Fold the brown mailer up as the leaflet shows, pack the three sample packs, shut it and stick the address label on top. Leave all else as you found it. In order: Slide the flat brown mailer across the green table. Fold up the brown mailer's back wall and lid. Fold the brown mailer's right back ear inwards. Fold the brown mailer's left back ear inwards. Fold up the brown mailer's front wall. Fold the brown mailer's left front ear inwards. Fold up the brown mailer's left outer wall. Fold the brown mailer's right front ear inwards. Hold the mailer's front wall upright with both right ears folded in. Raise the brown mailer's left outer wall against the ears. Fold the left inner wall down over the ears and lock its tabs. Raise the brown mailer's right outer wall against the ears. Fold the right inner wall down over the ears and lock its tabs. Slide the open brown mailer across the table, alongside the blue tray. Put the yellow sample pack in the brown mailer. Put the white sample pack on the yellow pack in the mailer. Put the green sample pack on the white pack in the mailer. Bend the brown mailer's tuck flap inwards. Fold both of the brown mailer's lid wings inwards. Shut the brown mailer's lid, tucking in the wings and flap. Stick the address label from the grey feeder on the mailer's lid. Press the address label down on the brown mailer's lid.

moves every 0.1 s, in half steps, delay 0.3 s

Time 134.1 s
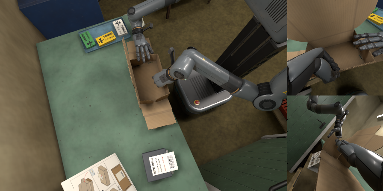C573 R497715374510576435513435425030t558603574i534647591m506653602r478648593e560654443 L521700336521588542584461538000t516468623i523456623m506447624r487443620e617658297

Ri499493509r502483517
Ri499493509 Lm500501500r500505497
Ri499491510r502482517
Ri499491510r502482517
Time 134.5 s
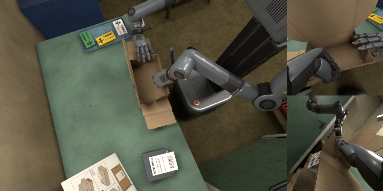C573 R497715373510575435513434426030t558603574i534646593m506653602r478647594e560654443 L521700336521588542584461538000t516468623i523456623m506447624r487443620e617658297

Ri499491509 L496502499500500500500
hold
Ri499493507
Ri499494507
Lt504484495i499511495r500503499
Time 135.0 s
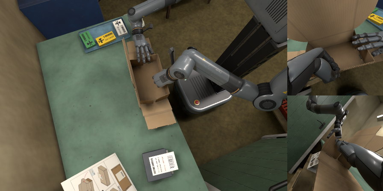C573 R497715373510575435513434426028t558603574i533643596m506653602r478645596e560654443 L521700336521588542584462538000t516468623i523456623m506447624r487443619e617658297

Rr502482516 Lt501497499i500502499m500501500r500501500
L497500497500500496500t500501500i500499500m500499500r500499500
Lt500501500i500499501m500498500r500498500
Lt500502500i500499501m500497500r500498500
Lt500502500i500499500m500497500r500497500
Lt501507500i501490500m500491500r499492500
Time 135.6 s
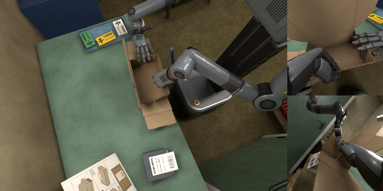C573 R497714373510575435513434426028t558603574i533643596m506653602r478643597e560654443 L521699336522588542584461538003t516470623i523453624m506446624r486442620e617658297

Lt501511500i502476499m500488500r499486501
Rr502484515 Lt501514500i502475500m500488500r498482501
Lt500509500i502481500m500488500r499488501
Rr502484515 Lt500503500i501492501r500496500
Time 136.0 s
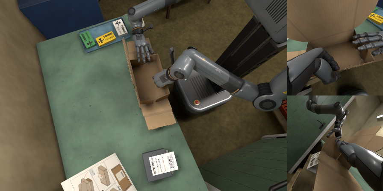C573 R497714373510575435513434426028t558603574i533643597m506653602r478643598e560654443 L521699335522588542584461538014t517474623i524448624m506440624r486436620e617658297

Rr502484515 Lt500498500i500498501r500501500
Lr500503500
hold
L494502500
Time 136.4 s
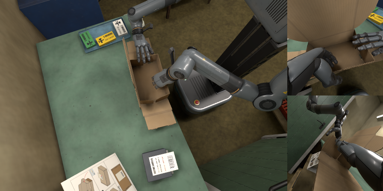C573 R497714373510575435513434426028t558603574i533643597m506653602r478644597e560654443 L521699335522588542584461538042t517484623i526425624m506426624r485422621e617658297

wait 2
Ri499494507
L496498500
Rr502484515 L496488500
Ri499493507 L494474498
L494460498
